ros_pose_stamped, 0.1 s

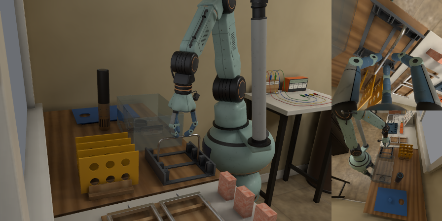R 223 268 142, 0 0 -100, -28 96 0, 27, tips 0 -22 146, 19 10 146, -19 11 146. Base. Camera 384 1204 553, -10 -94 -33, -99 10 4
pose: {position: {x: 0.2229, y: 0.2678, z: 0.1415}, orientation: {x: 0.143, y: -0.990, z: 0.001, w: 0.001}}
gripper: {position: 0.0271}
thumb: {thumb_x: 0.0000, thumb_y: -0.0216, thumb_z: 0.1463}
index: {index_x: 0.0186, index_y: 0.0105, index_z: 0.1464}
middle: {middle_x: -0.0189, middle_y: 0.0109, middle_z: 0.1463}
base: {forward: 0.0000, left: 0.0000, turn_left: 0.000}

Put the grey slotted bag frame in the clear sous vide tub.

pose: {position: {x: 0.2225, y: 0.2668, z: 0.1249}, orientation: {x: 0.143, y: -0.990, z: -0.004, w: 0.002}}
gripper: {position: 0.0186}
thumb: {thumb_x: 0.0000, thumb_y: -0.0176, thumb_z: 0.1463}
index: {index_x: 0.0146, index_y: 0.0085, index_z: 0.1464}
middle: {middle_x: -0.0149, middle_y: 0.0089, middle_z: 0.1463}
base: {forward: 0.0000, left: -0.0001, turn_left: 0.000}
